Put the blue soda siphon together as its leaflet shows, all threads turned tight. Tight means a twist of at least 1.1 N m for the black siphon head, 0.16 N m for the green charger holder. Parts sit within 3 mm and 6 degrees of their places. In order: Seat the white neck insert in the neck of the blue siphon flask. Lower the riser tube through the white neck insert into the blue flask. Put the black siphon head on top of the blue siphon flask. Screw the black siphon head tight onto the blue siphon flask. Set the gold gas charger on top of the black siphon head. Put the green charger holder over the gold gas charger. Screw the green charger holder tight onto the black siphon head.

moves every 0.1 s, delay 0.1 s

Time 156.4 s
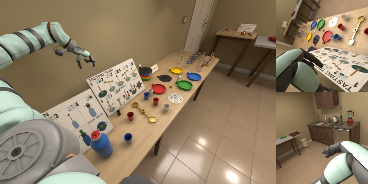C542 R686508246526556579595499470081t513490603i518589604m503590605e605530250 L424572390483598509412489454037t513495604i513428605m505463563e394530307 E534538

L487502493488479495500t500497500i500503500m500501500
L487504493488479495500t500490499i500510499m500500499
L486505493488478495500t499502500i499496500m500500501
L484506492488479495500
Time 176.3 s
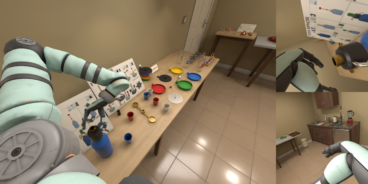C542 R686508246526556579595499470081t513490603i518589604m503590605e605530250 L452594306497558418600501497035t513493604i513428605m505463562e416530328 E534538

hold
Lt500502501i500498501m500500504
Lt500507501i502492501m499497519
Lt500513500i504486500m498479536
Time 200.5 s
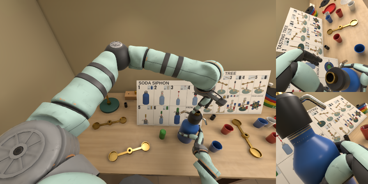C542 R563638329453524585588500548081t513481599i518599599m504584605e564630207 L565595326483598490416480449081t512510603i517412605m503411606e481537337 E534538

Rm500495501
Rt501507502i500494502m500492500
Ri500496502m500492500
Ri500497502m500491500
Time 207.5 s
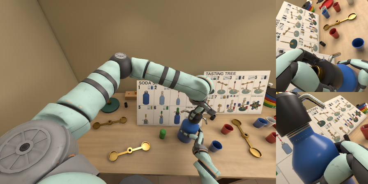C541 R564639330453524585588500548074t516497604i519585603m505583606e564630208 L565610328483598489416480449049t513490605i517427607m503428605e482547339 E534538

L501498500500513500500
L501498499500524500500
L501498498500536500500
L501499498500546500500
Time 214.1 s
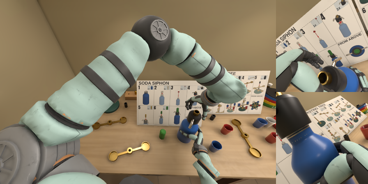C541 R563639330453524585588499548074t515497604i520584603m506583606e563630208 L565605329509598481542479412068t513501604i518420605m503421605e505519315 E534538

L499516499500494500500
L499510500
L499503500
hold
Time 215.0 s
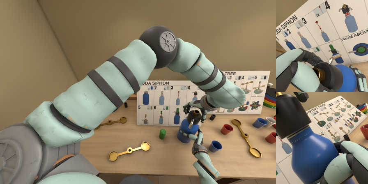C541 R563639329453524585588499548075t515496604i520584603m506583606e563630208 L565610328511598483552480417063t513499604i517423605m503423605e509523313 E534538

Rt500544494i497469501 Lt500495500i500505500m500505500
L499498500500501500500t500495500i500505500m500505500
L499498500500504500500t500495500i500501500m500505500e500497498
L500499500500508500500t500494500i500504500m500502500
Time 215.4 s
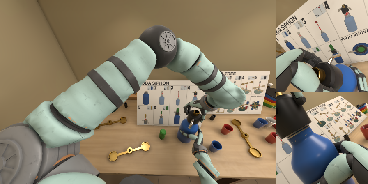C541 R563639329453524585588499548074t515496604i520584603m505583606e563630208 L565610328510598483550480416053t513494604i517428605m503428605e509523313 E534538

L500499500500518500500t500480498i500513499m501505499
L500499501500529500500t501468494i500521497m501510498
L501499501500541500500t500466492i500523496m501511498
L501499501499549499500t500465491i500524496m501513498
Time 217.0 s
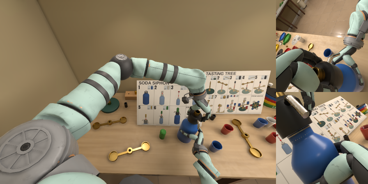C541 R564639329454524585588499548074t516497604i519584603m505583606e563630207 L565610328483598510413480545049t514490605i519429605m503429605e483550338 E534538

Rt497544494 L498499498500554501500
L498499498500554501500
L499499498500554501500
L499499498501554501500
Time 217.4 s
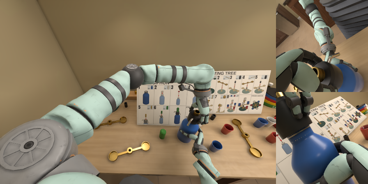C542 R564639329454524586588499548075t515496604i519584603m505583606e563630207 L565610328497598519483481597049t515490605i519429605m503429605e494556333 E534538

L498499498501554500500e529498479
L498499499501554500500
L499499500502554500500
L499499500502554500500
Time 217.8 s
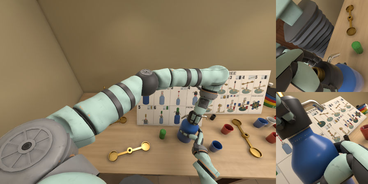C541 R563639329454524586588499548074t515496604i519584603m505583606e563630207 L564611328511598515550481584049t515490605i519429605m503429605e505557324 E534538

L499498500502554500500t498467491i498525495m501514497
L499498500501554499500e499499501
L499499501501554499500e496497505
L500498501501554499500e491498508
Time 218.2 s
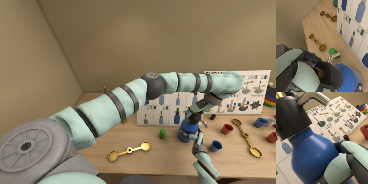C541 R563639329454524586588499548074t515496604i519584603m505582606e563630207 L564611328519598501597481511049t514491605i518429605m503429605e508557322 E534538

L500498501500554499500
L500499501500553499500
L500498501500545498500
L500498500500534498500
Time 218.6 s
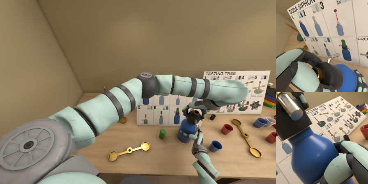C541 R563639329454524585588499548075t515496604i519584603m505583606e563630208 L564611328514598487575481436049t514491604i518429605m503429605e503561326 E534538

L500498500500519499500
hold
L499498500499501499500
L499498500
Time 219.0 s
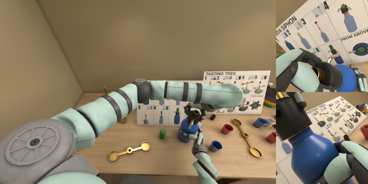C541 R563639329454524585588499548074t515496604i519584603m505583606e563630207 L565611328509598484550481416049t513491604i518429605m503429605e500567327 E534538

hold
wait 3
L498497499
hold
hold
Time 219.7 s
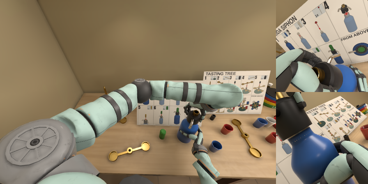C541 R563639329454524585588499548075t515496604i520584603m505583606e563630208 L564611328509598484550481416049t513491604i518429605m503429605e499567327 E534538

Lt499474495i499518498m501510498
Lt499491500i500506500m500504500
L499495500499500499500t500501500i500499500m500499500
L499491500499498499500t500501500i500499500m500499500
L499485500499494499500t500501500i500498500m500498500
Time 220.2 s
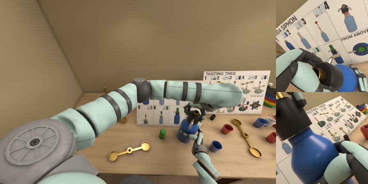C541 R563639329454524585588499548075t515496604i519584603m505583606e563630207 L564610328510598483551481416053t514493605i518428605m503428605e499567327 E534538

L498483499499488500500t500501500i500498500m500498500
L498486499500476500500t500506500i500495500m500495500
L499490499500465500500t500509500i500492500m500491500
L499494499500454500500t499507500i500494500m500494500
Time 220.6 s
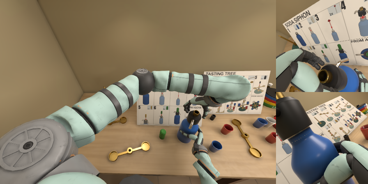C541 R564639329454524585588499548074t515496604i519584603m505583606e563630208 L564605328514598485567480429057t513495605i518425605m503426605e501557327 E534538

L499497498500447500500i500498500m500498500
L499498498500444500500
L499498498499444500500
L500498498499444500500t500499500
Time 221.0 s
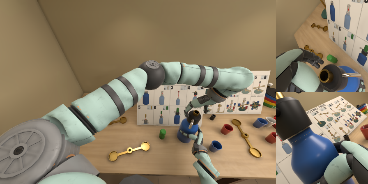C541 R563639329454524585588499548075t514496604i519584603m505583606e563630208 L564604328520598502598480507069t513502605i518420605m503420605e507547322 E534538

L500499499500443500500e497507504
L500499499500444501500e490514510
L500500499500444501500e483520515
L500499499500444500500
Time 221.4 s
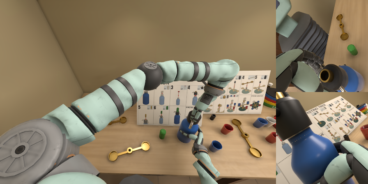C541 R563639329454524585588499548074t514496604i519584604m505583606e563630208 L564603328513598515565480573068t513501605i518420605m503421605e506549324 E534538

L500499500500443500500
L501499500500443500500
L501499500500444500500
L501499500500444499500
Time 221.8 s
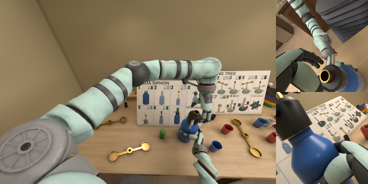C541 R563639329454524585588499548074t515496604i519584604m505583606e563630207 L565603328494598519475480595068t513501605i518420605m503421605e495552332 E534538

L501499501500443499500
L501499502500444500500
L500499501500444500500
L500499501500443499500
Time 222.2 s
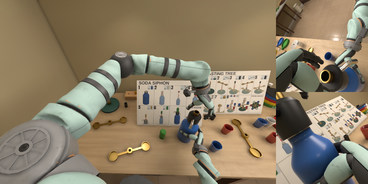C541 R564639329454524585588499548075t514496604i519584603m505583606e564630207 L565603328481598509412479542068t513501605i518420605m503421605e483546338 E534538

L500499501500443499500
L499499501499443500500
L499499501499443500500
L499498501500443500500e526468476
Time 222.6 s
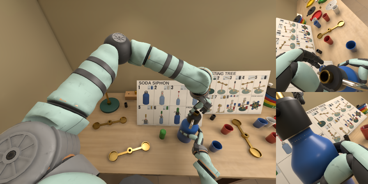C541 R564639329454524585588499548075t514496604i519584603m505583606e563630207 L565604328482598491411479459068t513501605i518420605m503421605e483531335 E534538

L499498501501443501500
L499499501501443501500
L498499501500442500500
L497498500500442500500
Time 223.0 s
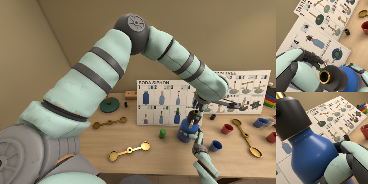C541 R563639329454524585588499548074t514496604i519584604m505583606e563630208 L565603329495598480474480406068t513501605i518420605m503421605e495519324 E534538

L497499499500444501500
L499504498500454501500
L499510497500465501500
L499515498500480501500
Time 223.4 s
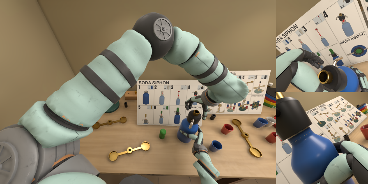C541 R563639329453524585588499548075t514496604i519584603m505583606e563630208 L564605329510598482547480414068t513501605i518420605m503421605e506518313 E534538

L499516499
L499510500
hold
hold
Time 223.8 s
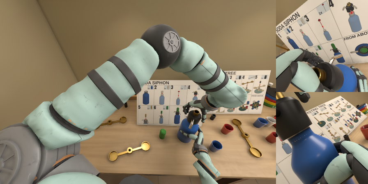C541 R563639329454524585588499548075t514496604i519584604m505583606e563630208 L564610328511598483557480420068t513501605i518420605m503421605e510522311 E534538

hold
L499499500t500496500i500505500m500505500
hold
Li500505500m500505500
L499499499500501500500t500497500i500505500m500505500
Lt500497500i500505500m500505500
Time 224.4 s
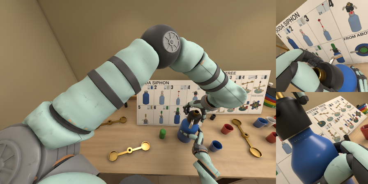C541 R563639329454524585588499548074t514496604i519584604m505583606e563630208 L564610328511598483556480420060t513497605i518425605m503425605e510522311 E534538

L499499500500501500500t500497500i500505500m500505500
L499499500500504500500t500497500i499500500m500500499
L500499500500508500500t499500500i500499500m500499500
Rt500544494 L501499500500518500500t500489499i500508499m500504499
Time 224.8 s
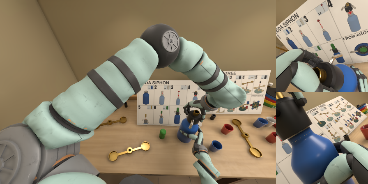C541 R563639329453524585588499548074t514497604i519584603m505583606e563630207 L564610328511598483555480419054t513495605i518428605m503429606e510522312 E534538

L500499500500529500500t501476497i500518498m500510499
L500499500500541499500t502466493i499524497m500513498e483495516
L501499500499550499500i499523497
L501499500499553500500t500466491i500525495m501514497
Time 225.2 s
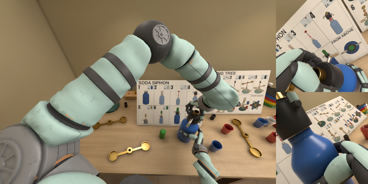C541 R563639329454524585588499548075t515496604i519584603m505583606e563630208 L564611328503598481514480403050t515492605i518429605m503430605e505521316 E534538

L501499499499553499500
L501499499499554499500t499466491
L501499498499554500500e472519525
L501499498499554500500
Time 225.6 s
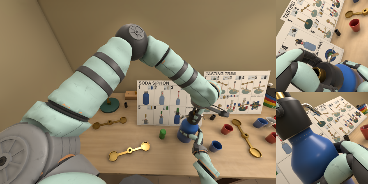C541 R564639329454524585588499548075t515496604i519584603m505583606e563630207 L565611328488598485439480423049t515492605i518430605m503430605e493525328 E534538

L501499498499554500500
L500499498499554500500
L499499498500554500500
L499499498500554501500
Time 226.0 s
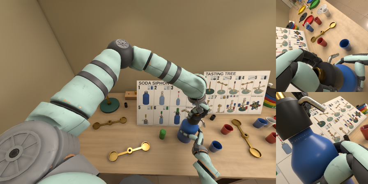C541 R564639329454524585588499548074t515496604i519584603m505583606e563630207 L565611328480598498402480493049t513492605i518430605m503430605e483537337 E534538

L499499497500555501500
L499499497500555500500
L498499498500555500500
L498499498501555501500
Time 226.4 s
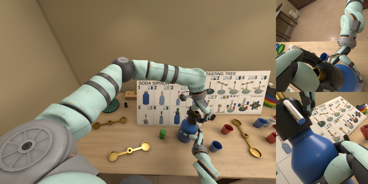C541 R564639329454524585588499548074t515497604i519584603m505583606e563630207 L565611328485598512422481559049t513492605i518430605m503430605e485552337 E534538

L499499498501555501500e533506482
L499499498501555501500
L498498498502555500500
L498498499502555500500
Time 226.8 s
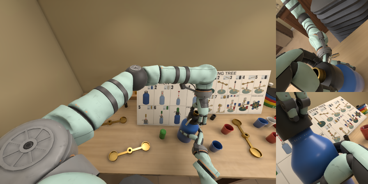C542 R564639329454524586588499548074t515497604i519584604m505583606e563630207 L564611327501598518501482598049t514492604i518430605m503431605e497556331 E534538

L498499500502554500500
L498498500502554500500
L499498500503555500500
L499499501503555500500e508499492
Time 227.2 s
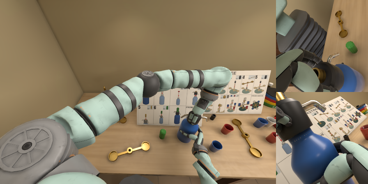C542 R563639329454524586588499548074t515496604i519584603m505583606e563630207 L564611327515598511572481567049t514493604i519430605m503431605e506558323 E534538

L499498501503555500500e502496498
L500498501502555499500e497496504
R500503500499500501500 L500498501502555499500e491499509
L500498502502555499500e487506511
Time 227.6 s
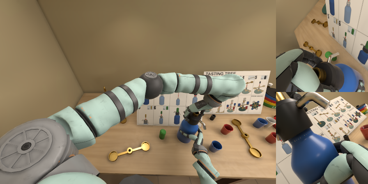C541 R563639329454524586588499548075t515496604i519584603m505583606e563630207 L564611328519598496598480492049t515492604i519430605m503431605e507557323 E534538

L501498501501553499500
L501498501501545498500t498465491m501513497
L501498500501535498500
L501498500501520499500
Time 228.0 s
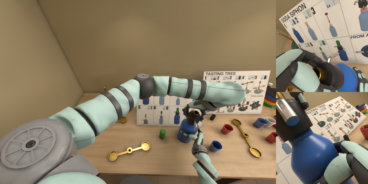C541 R563639329454524586588499548074t515496604i519584604m505583606e562630207 L564612328513598485570480431049t515492604i519430605m503431605e501563327 E534538

L500498499501507499500
L500498499
hold
Lt498473495i498518497m501510498
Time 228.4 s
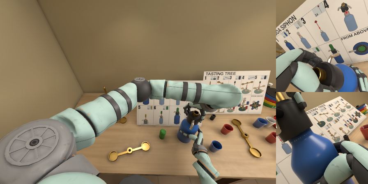C541 R563639329454524586588499547074t515496604i519584604m505583606e562630207 L564612328509598483550481416049t514492604i519430605m504431605e499566328 E534538

Lt499491500i499506500m500503500
Lt500501500i500499500m500499500
L500495499499500499500t500501500i501499500m500499500
L499492499499498499500t500501500i501499500m500499500
L499487500500494499500t500502500i500499500m500499500
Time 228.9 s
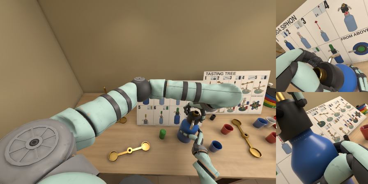C541 R564639329454524586588499548074t515496604i519584604m505583606e563630207 L564611328510598483551480416054t514494605i519427605m504428605e499566328 E534538

L499483500500488500500t500506500i500495500m500495500
L499486500500476500500t500508500i499490500m500490500
L499490499500465500500t499506500i499492500m500492500
L499494499500457501500i499497500m500497500
